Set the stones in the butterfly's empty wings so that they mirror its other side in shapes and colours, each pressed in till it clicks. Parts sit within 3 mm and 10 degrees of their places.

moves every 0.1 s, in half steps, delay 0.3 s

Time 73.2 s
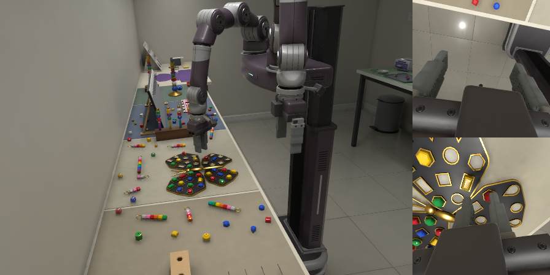C523 R485638544500600500565500576026e504518563 L552595449500600500485500599094e557474479

R459430601502468500500
R461430601502464500500
R463430603502462500500
R467432607502462498500
R469438609502460498500
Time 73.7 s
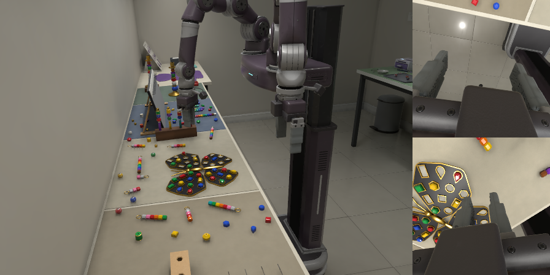C523 R474619570500600499543501590026e496499582 L551595450500600500485500599094e557474479

R471452615502456498500
R471466621502454500500
R473480625502454500500
R477494627502456502500
R481520624502460502500
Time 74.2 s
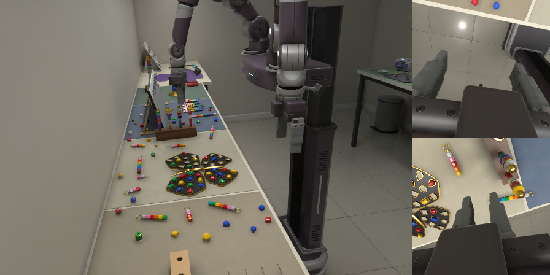C523 R465604599501600499506501600026e494484604 L552595450500600500485500599094e557474479

R485546618502464500500
R489574602502470500500
R494594586502476502500
R496602578502482502500
R498600572502484502500
